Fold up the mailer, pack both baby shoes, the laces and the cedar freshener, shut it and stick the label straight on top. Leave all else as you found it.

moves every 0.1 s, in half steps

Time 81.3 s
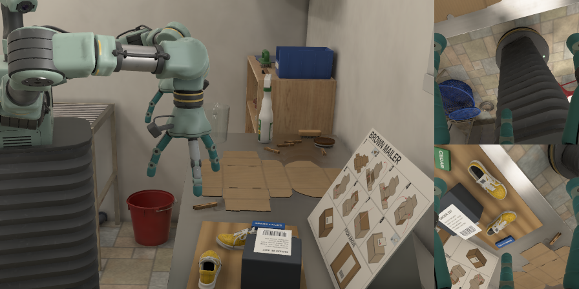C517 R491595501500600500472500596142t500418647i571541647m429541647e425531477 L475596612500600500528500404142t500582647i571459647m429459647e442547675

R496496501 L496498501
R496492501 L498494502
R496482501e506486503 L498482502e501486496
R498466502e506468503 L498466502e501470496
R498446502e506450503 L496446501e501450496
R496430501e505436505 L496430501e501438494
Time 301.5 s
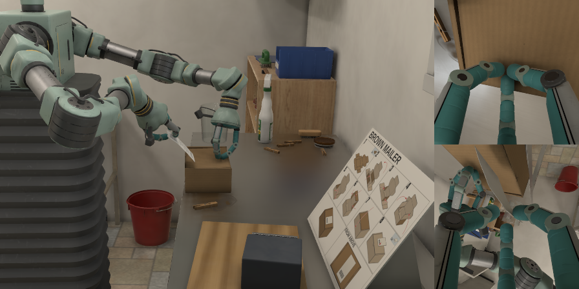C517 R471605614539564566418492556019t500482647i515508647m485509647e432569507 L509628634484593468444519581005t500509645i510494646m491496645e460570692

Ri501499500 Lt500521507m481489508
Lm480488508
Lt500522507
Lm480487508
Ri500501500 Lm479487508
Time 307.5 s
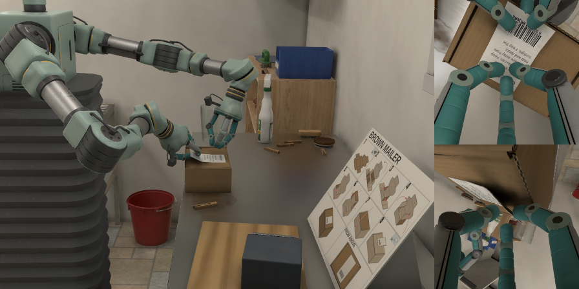C517 R487625631549561562422498563019t500482647i515509646m485509647e439589527 L506620637466591478414479547009t500513647i510494646m489494647e463559683

Ri501501501 L494500501
R498498502 L495514493
Ri501500501 L494530485
R498500502 L494538483
R498502502 L494538487
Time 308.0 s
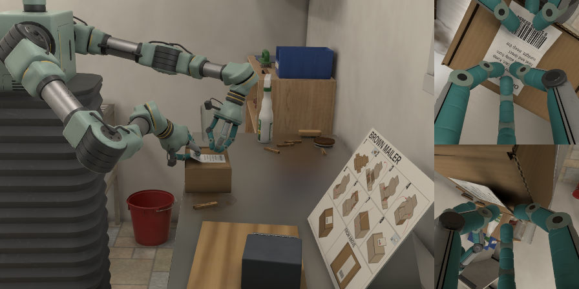C517 R487625631549561562422498563020t500482647i516509647m485509647e439589527 L506623636466591478414479547009t500513647i510494646m489494647e462561679

L495534495
L494532499
L494530501
Ri499500499 L493528503
L490524502
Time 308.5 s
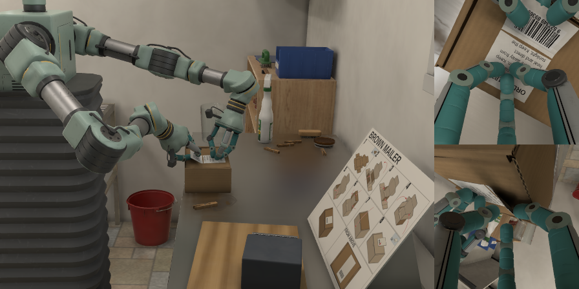C517 R487625631549561562422498563020t500482647i516509647m485509647e439590527 L507629634466591477414480547004t500513647i510495646m495498643e461562671

Lm493495505
Lt500499500i500498501m492494505
L488518502t500499500m491493506
Ri499501500 L488500502i500498501m490492506
L488480502t500498500m489491507
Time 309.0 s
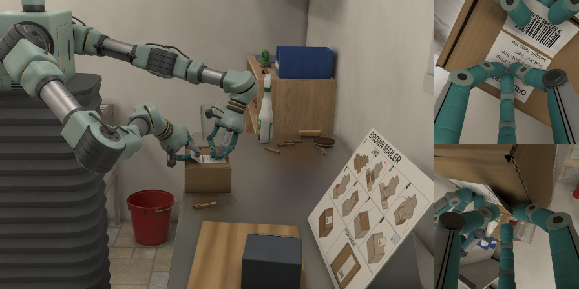C517 R487625631549561562422498563020t500482647i515509646m485509647e439590527 L507629634466591478414480547004t500513647i510495646m495498643e461561668

L488466502i500497502m488491507
L483456504t500500499i500499501m487491507
L468462509t500501500m490493504
L449474515i500501499m500500499
L439490517m506504497e501512591
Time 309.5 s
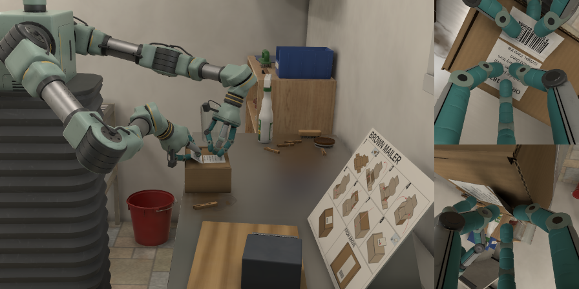C517 R487625631549561562422498563020t500482647i515509647m485509647e439590527 L504624635466592478414480547015t500512647i510493647m482489650e462562683

L449508515m507505496
L468520509
L483530504
L492536501
L496538499
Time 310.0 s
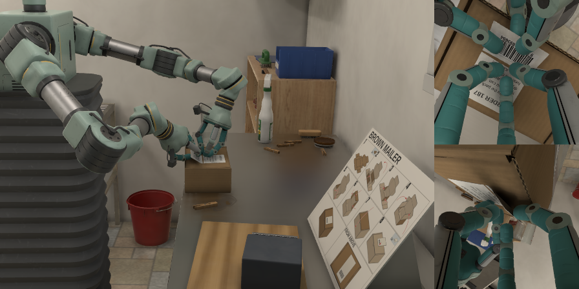C517 R487625631549561562422498563020t500482647i515509647m485509647e439590527 L498627637466591478414480547009t500512647i510494646m489493646e461565692

L496534501
hold
Lm495496505
R500498502 L491520503m493495505
Lm492494506
